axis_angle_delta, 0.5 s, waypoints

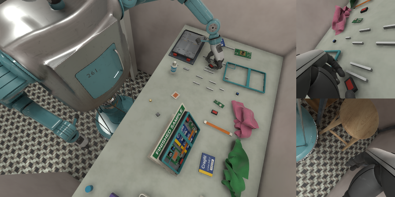R 92 -304 713, -58 -24 -78, 79 5 -61, 96, tips 15 -12 123, 21 106 124, 4 106 125. L 463 510 850, 3 -1 -100, -94 34 -3, 20, tips 17 -22 106, 17 -71 108, 6 -44 74. Base. Camera 511 -164 1544, -28 34 -90, 79 61 -2

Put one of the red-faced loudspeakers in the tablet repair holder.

right position: 0.0 0.0 0.0
left position: 0.0 0.0 -0.9; rotation: 0.55 -0.82 0.17 0.1; gripper: 1.8; thumb: 0.0 -0.3 0.0; index: 0.0 0.3 0.0; middle: 0.0 0.0 0.0
